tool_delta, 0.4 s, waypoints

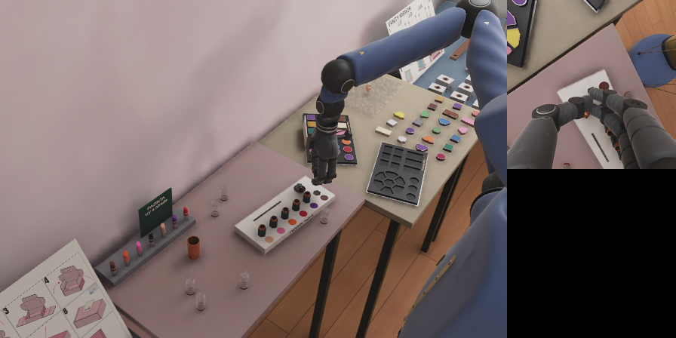R 247 1126 1242, 0 100 -3, 29 -3 -96, 0, tips 0 -9 175, 15 5 177, -15 5 177. Camera 1211, 3 66 75, 100 -4 0

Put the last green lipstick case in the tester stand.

R485497493514524453533t500480502i500522501m500522501
